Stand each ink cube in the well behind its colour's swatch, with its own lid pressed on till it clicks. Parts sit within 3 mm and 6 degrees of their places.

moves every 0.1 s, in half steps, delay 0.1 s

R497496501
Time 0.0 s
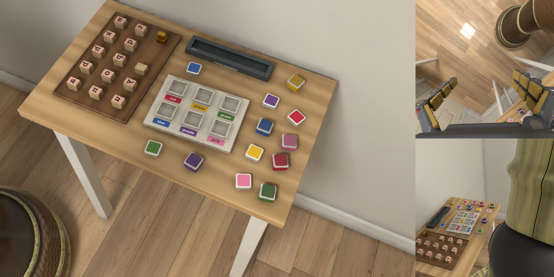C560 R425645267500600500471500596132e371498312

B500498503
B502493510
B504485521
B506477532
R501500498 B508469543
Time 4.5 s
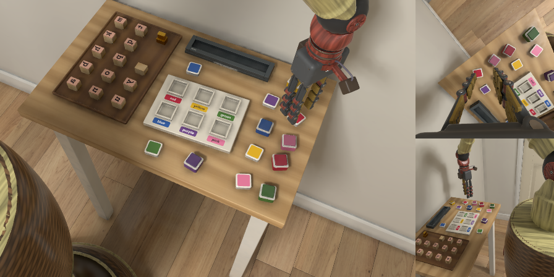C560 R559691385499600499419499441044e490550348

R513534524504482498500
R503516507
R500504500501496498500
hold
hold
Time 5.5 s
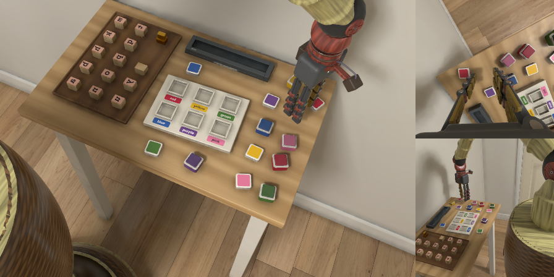C560 R561696389500600500425500434044e492557350

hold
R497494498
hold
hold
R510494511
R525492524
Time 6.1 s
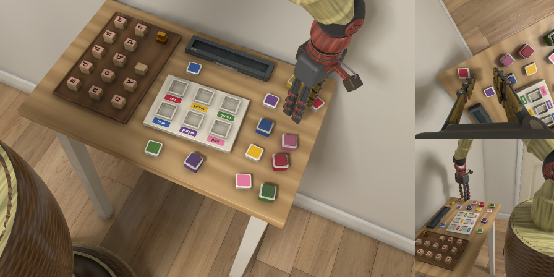C560 R561696388500600500425500434044e492556350

R541492541
R549496547
R543498542
R528496528
R512494514
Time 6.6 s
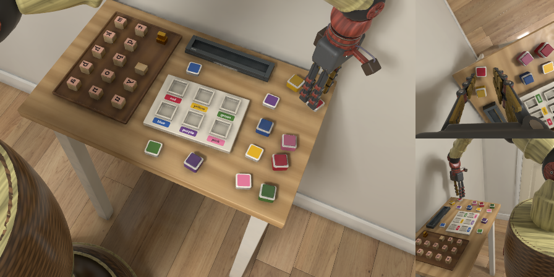C560 R571695398499600499425499434044e494567354

hold
hold
R498496499
hold
hold
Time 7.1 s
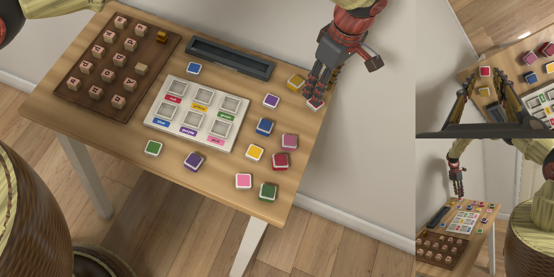C560 R573695400500600500425500434044e495570354

hold
hold
R497516498
R498534496
R496542495500498500500
R498528499501498498491
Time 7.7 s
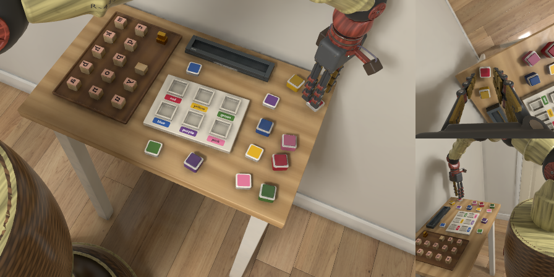C560 R573699399500600499425499434044e495573354

R498516499
R497508498
R497502498
hold
hold
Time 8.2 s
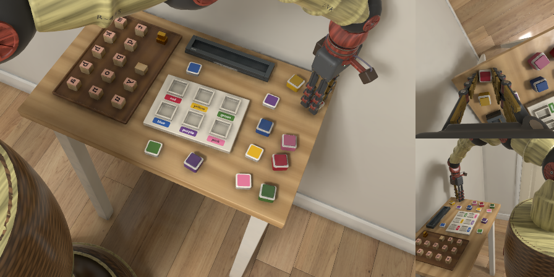C560 R573704399500600500425500434035e496577355

R497496498500500500485
hold
hold
hold
hold
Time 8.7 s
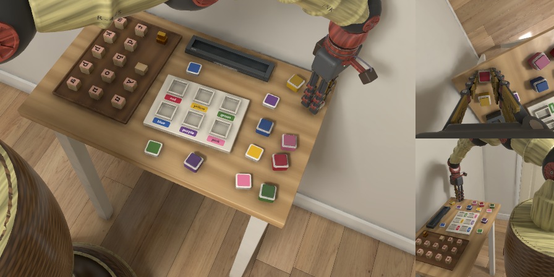C560 R573704399500600500425500434032e496578355

hold
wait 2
R497478498
R495456497500504500500
R489432487500516500500
R476426470500528500500
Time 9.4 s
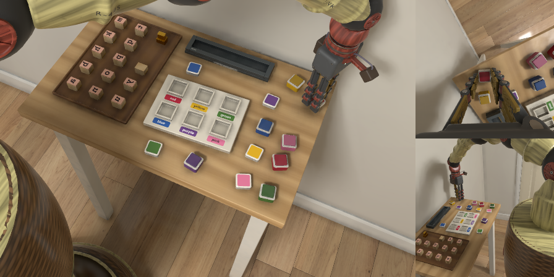C560 R573701399500600500425500434032e495574354

R463442445500534500500
R451468426499536502500
R443490415499538502500
R444496413499538502500
R443496415499536502500
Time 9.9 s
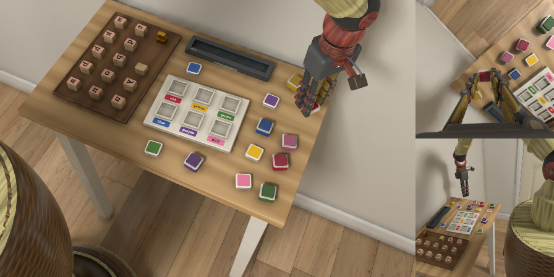C560 R562690384501600500408501461032e491550345

R443496415499536502500
R445494423499536502500
R452496432499534502500
R465496449499526502500
R477498465499518502500
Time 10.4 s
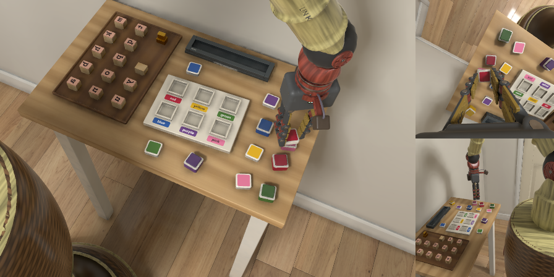C560 R550690365500600500400500491032e488539337

R487496483
R492496493
R497494498498500499500
R497496498
hold
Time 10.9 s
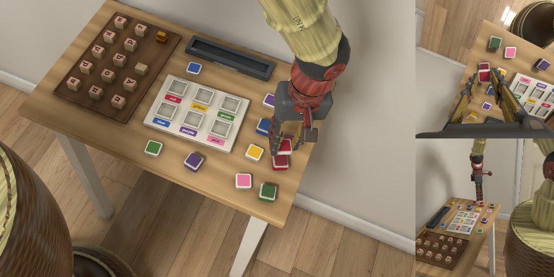C560 R548691361500600500400500497032e487539336

hold
R499506490
R500516484
R499526483
R499526490
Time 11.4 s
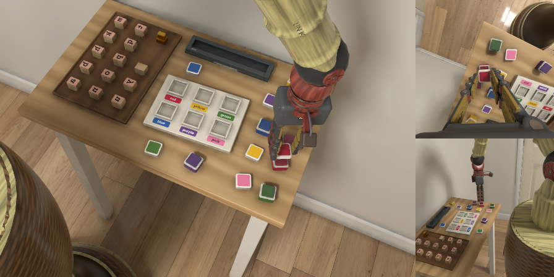C560 R548694359500600500400500497032e489541335

R499522495
R497518498
R497512498
R497512498
R498512499
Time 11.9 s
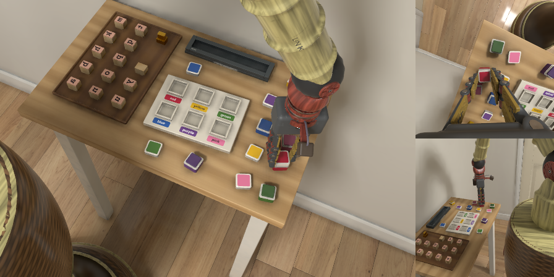C560 R548699359500600499400500497032e490545335

R498516499
R498514499
R497518498
hold
R497518498
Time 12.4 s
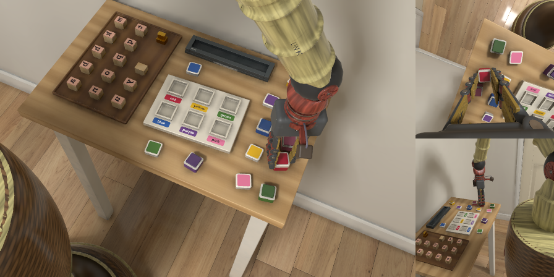C560 R548700359500600500400500497032e491547336

hold
hold
R494494499
R493470500501502498500
R483434509501506498500
R467408520500512500500
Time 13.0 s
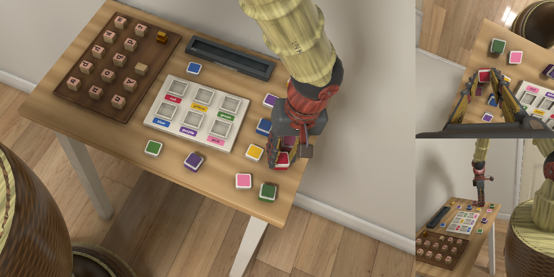C560 R548699359500600500400500497032e490545336

R439426540500514500500
R419464559499514502500
R410490570499514502500
R412496573501514503500
R410498570502514501500
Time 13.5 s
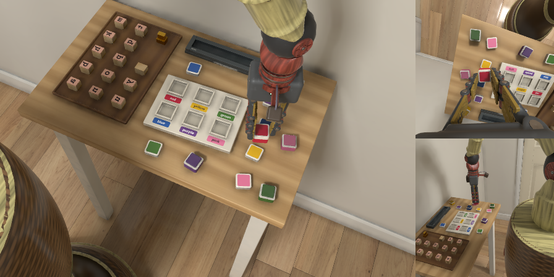C560 R532686372501600499400501510032e477531344

R408496569502514501500
R408494569502514501500
R407496570502514501500
R407498570502514501500
R412496571502514501500
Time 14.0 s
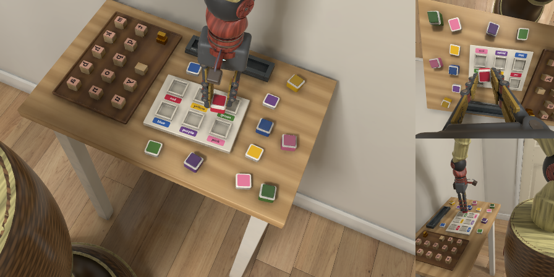C560 R509687390501600500402501522032e465527356

R415498566501514503500
R423504559501514503500
R445514542502512501500
R467518525
R485514510502504501500
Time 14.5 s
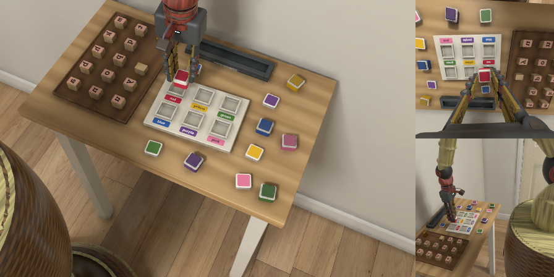C560 R492688404501600499405501532032e457528364

hold
R498498499
hold
hold
hold
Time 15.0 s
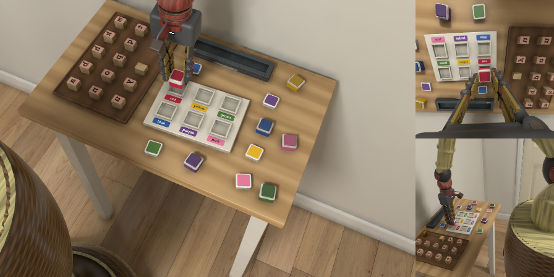C560 R490690406500600500406500534032e457529365

R498508499
R497518501500498500500
R498522499
R498516499
R498510499
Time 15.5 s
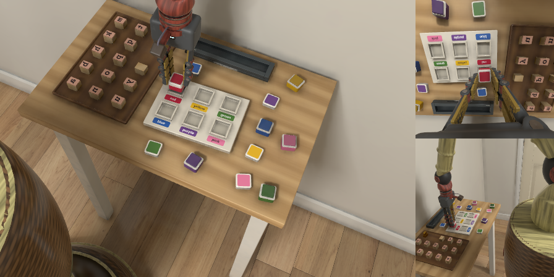C560 R490694406500600500406500533032e458533367

R498508499
R498508499
R498506499
R498502499
hold
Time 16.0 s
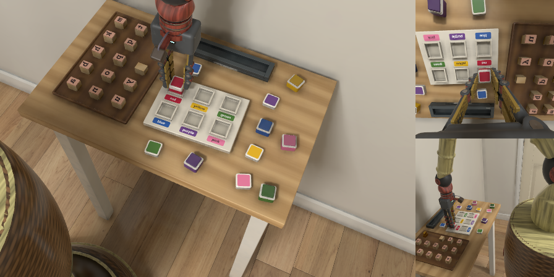C560 R490697406500600500406500533032e458535368

hold
R498498499500500500512
hold
hold
hold
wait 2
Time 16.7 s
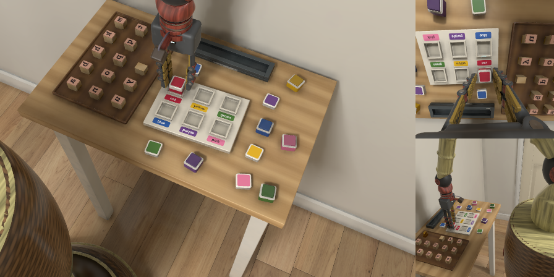C560 R490697406500600500406500533044e459535368

R497484498
R497466498
R509460517
R526472550500498500500
R539492575
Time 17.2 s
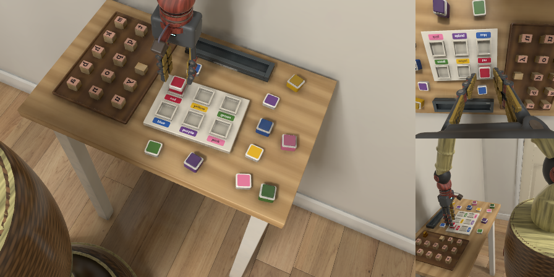C560 R491692408500600500406500533044e457532367

R541510580500496500500
R532522561
R517524534
R504518509
R500508500
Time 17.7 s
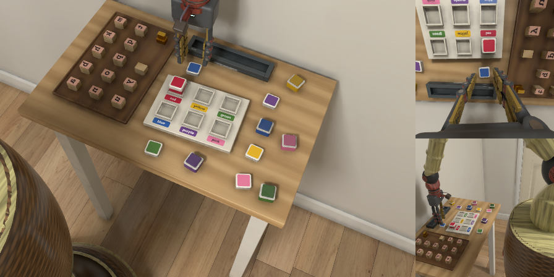C560 R499697423499600500405500531044e461542374

hold
hold
hold
hold
hold
R498508499500498500500
